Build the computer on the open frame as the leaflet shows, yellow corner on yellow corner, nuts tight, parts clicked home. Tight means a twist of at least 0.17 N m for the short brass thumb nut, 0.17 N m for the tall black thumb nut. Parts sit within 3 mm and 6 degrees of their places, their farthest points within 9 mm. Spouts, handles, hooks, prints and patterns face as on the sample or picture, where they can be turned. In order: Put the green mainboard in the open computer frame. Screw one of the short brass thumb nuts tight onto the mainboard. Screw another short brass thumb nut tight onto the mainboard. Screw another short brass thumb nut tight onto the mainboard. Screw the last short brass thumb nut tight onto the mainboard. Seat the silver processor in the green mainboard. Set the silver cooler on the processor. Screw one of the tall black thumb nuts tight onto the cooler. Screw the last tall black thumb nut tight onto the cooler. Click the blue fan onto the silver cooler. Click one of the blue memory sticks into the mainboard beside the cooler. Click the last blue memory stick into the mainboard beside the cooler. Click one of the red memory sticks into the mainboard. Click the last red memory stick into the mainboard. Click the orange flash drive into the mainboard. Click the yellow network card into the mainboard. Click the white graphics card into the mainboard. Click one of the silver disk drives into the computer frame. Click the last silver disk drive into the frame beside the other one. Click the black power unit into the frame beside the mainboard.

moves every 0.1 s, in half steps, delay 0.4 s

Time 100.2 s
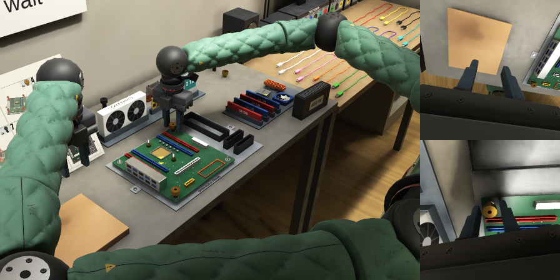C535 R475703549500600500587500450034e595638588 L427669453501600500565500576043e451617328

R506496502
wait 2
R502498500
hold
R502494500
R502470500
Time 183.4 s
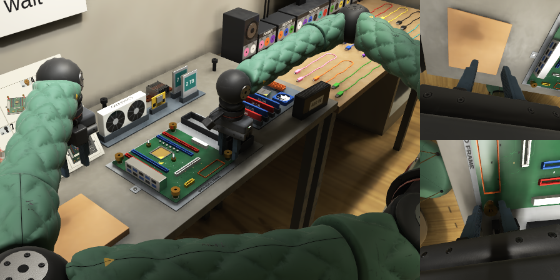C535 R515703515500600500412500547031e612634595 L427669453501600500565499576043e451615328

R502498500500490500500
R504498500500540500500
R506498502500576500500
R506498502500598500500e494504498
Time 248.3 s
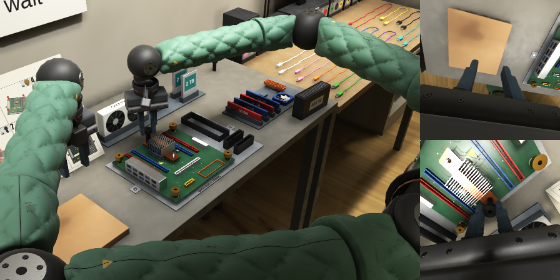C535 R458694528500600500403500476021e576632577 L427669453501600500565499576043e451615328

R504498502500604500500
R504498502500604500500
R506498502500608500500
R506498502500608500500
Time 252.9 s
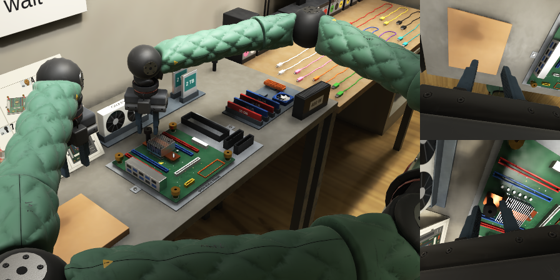C535 R458694529500600500600500493034e576631577 L427669453500600500565500576043e451615328

R538450591500450500510
R538470597500444500500
R540478603500440500500
R542486601500440500500
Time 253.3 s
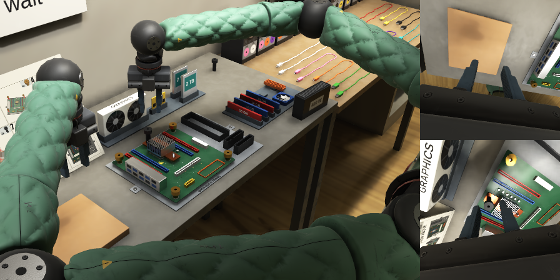C535 R461678536499600500600501508034e580624579 L427669453501600500565499576043e451615328

R542490601502440500500e540506519
R544494603502440500500e538506517
R544496605500440500500e536508515
R542500601500440500500
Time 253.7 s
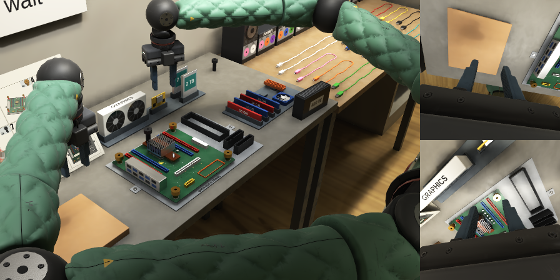C535 R469672558499600500587501549044e592622586 L427669453501600500565500576043e451615328

R542500603502440500500
R542504603502440500500
R542506601500440500500
R542508601500440500500
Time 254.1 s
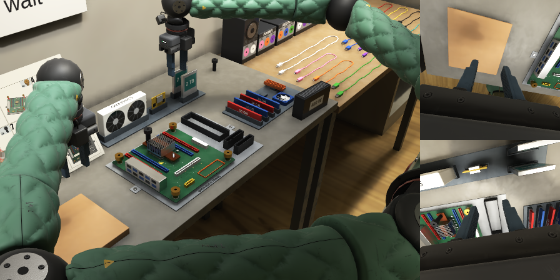C535 R478671581500600499557501582044e604623591 L427669453500600500565499576043e451615328

R542510603500440500500
R542512601502440500500
R542514599502440500500
R544518603500440500500
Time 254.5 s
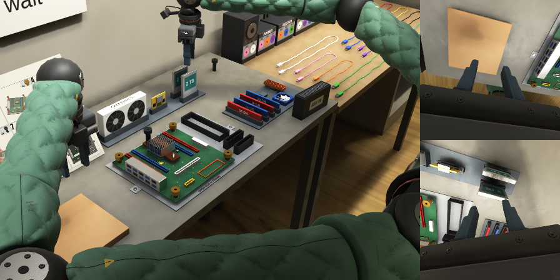C535 R486673603500600500514500599044e613625595 L427669453500600500565500576043e451615328

R540520597500442500500e490514498
R540524599502440502500e488514498
R538528597502442502500e480516496
R540538593502444500500
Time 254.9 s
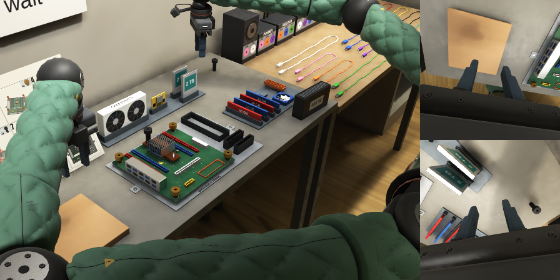C535 R495676626500600500469500595044e618627596 L427669453500600500565500576043e451615328

R537540585502448500500
R527542562500462500500
R515538536500478500500
R506520512502490500500
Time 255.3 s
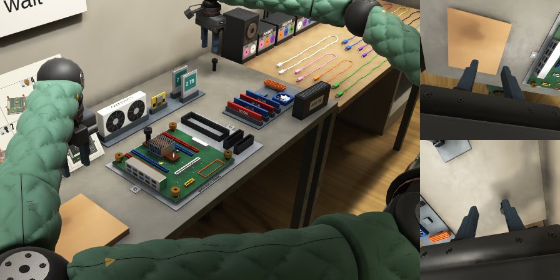C535 R503683648500600500432500573044e621629597 L427669453500600500565500576043e451615328

R502502500
R502496496
hold
hold
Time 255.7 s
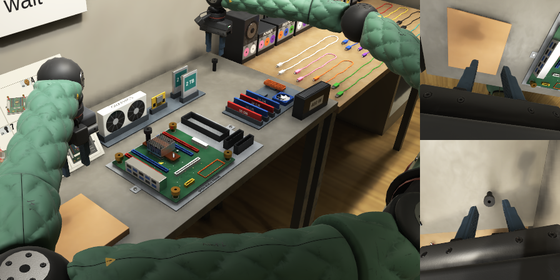C535 R507692660500600499416500554044e619634597 L427669453500600500565500576043e451615328

hold
R500498498
R498498496
hold
hold
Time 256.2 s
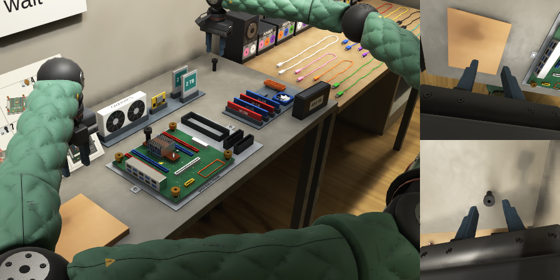C535 R508692660500600500416500554044e619634597 L427669453500600500565500576043e451615328

hold
R504514496
R506532496
R506536498
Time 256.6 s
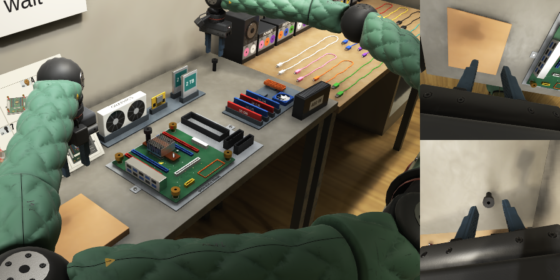C535 R507692660500600500416500554044e619634597 L427669453500600500565500576043e451615328

R504530498
R502514498
hold
R502496496
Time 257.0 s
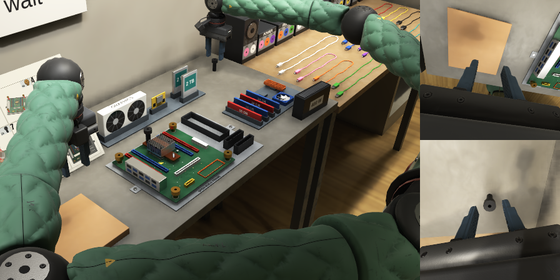C535 R508697659500600500416500554044e619636597 L427669453500600500565500576043e451615328

R502496496500500500460
R502496498500500500460
R500498498500500500460
R500498498500500500477
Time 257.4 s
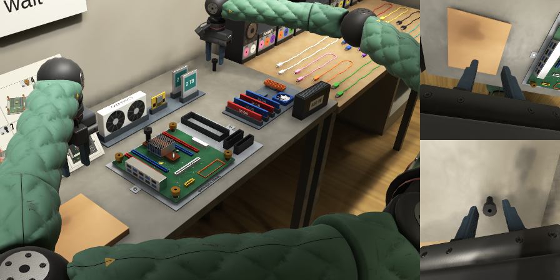C535 R508701660500600500416500554044e619638597 L427669453500600500565500576043e451615328

R502498498
hold
hold
hold
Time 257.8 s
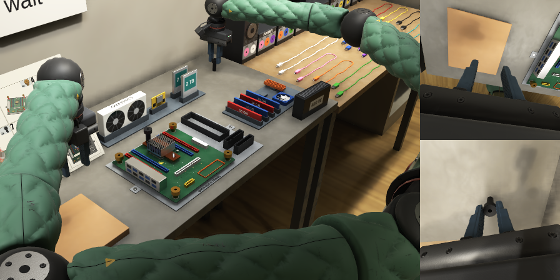C535 R508700659500600500416500554022e619638597 L427669453500600500565500576043e451615328

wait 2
R500470492500498500500
R498440480500492500500
R493420456500482500500
R487416432500472500500
R485424418500464500500
R482430408500460500500
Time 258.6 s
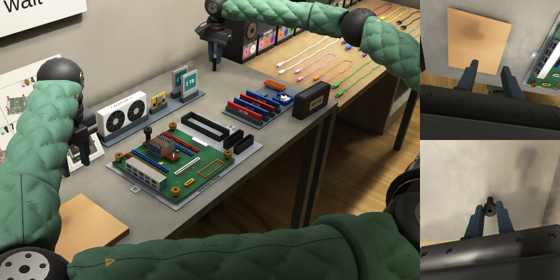C535 R507699659500600500415500553022e619637597 L427669453500600500565500576043e451615328

R480440404498458500500
R478446400498454500500
R480452398500454498500e480482494
R480454394500454500500e472482496
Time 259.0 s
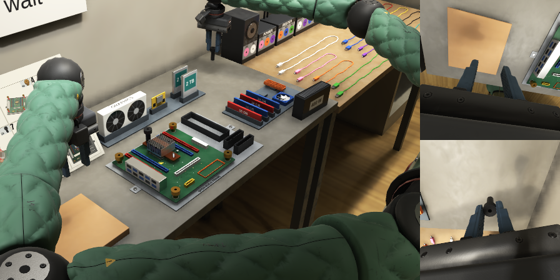C535 R505682646500600501407499536022e624630598 L427669453500600500565500576043e451615328

R478458392498452500500e468488493
R478462392498452500500e468488491
R480470396498454500500
R478466392498452500500
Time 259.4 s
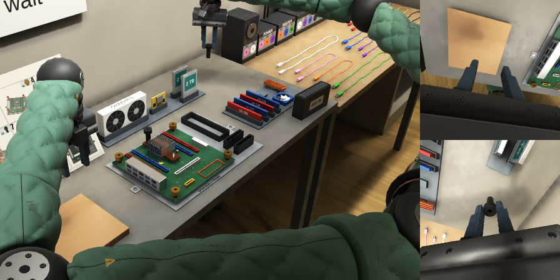C535 R500671625500600501400500503022e625625598 L427669453501600500565500576043e451616328

R478472394500452500500
R478474392500452500500
R480476392500452500500
R480480394498452500500
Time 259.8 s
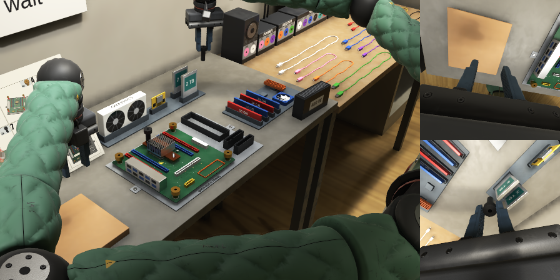C535 R496663601500600500406500467022e622621597 L427669453500600500565500576043e451616328

R480484392498452500500e442494483
R480486392500452500500
R478488390500450500500
R480494394498452500500
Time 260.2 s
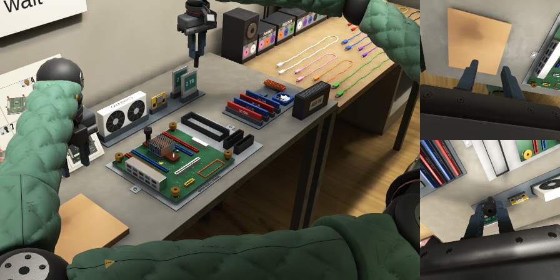C535 R491658580500600501421500439022e616620595 L427669453501600500565500576043e451616328

R480498392498452500500
R480504394500452500500
R480516392500452500500e429510469
R480530396500454500500e433514469
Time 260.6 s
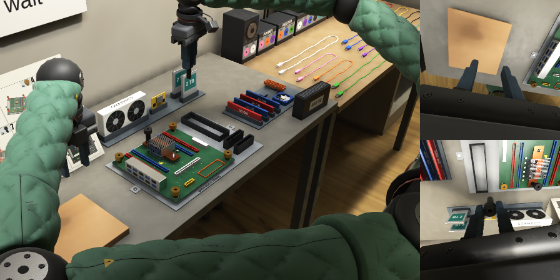C535 R485655553500600501453500412022e605618591 L427669453501600500565499576043e451615328

R484554410500460500500
R489576428498466500500
R493592456498478502500
R498598478500490502500
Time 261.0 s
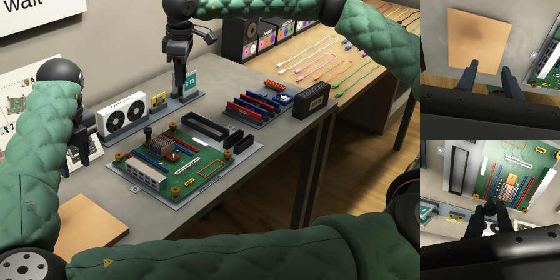C535 R481657529500600500488500401022e592618586 L427669453501600500565500576043e451615328

R502586492
R504564498500500500500
R502532500
R502508500
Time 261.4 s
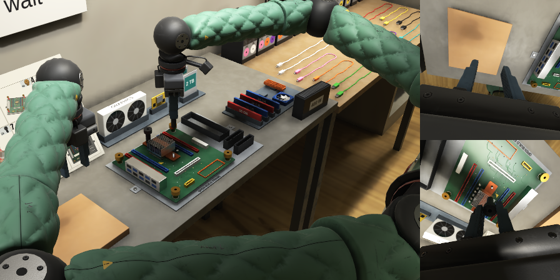C535 R477672513500600500513500401022e583626582 L427669453501600500565499576043e451615328

hold
hold
hold
hold
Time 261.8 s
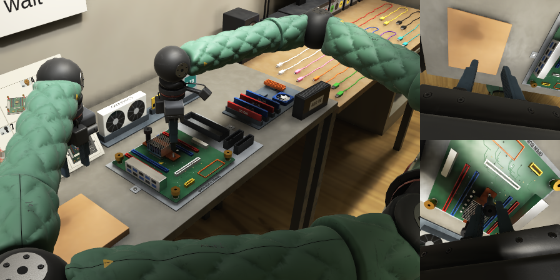C535 R477687512500600500515500401022e583634582 L427669453500600500565500576043e451615328

R504496502
R506496504
hold
hold
hold
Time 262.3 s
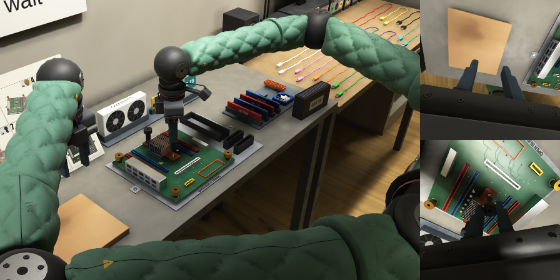C535 R477687512500600500515500401022e583634582 L427669453501600500565500576043e451615328

R504500500
R504504500
R502506498
R502508498
R504508498
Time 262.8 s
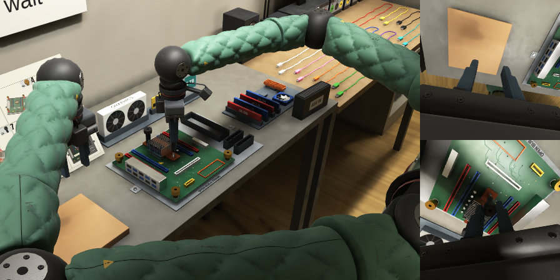C535 R477687513500600500515500401022e583634582 L427669453501600500565500576043e451615328

R504508500
R502508500
R502508500
R502510500
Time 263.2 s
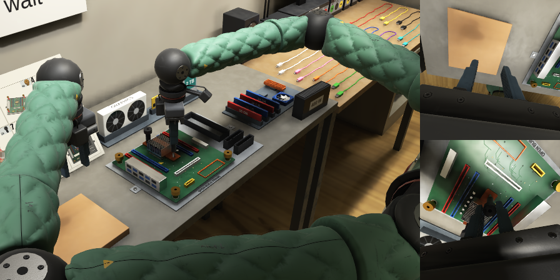C535 R477689512500600500515500401022e583635582 L427669453501600500565499576043e451615328

R502498500
hold
hold
hold
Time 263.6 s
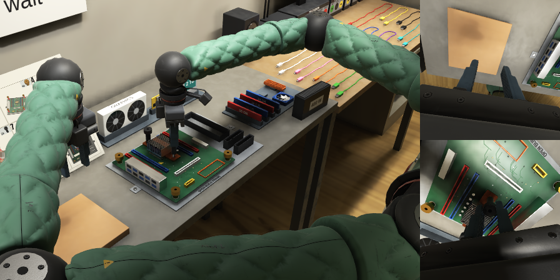C535 R478691512500600500515500401022e583636582 L427669453500600500565500576043e451615328

hold
hold
hold
R506496500498498500500
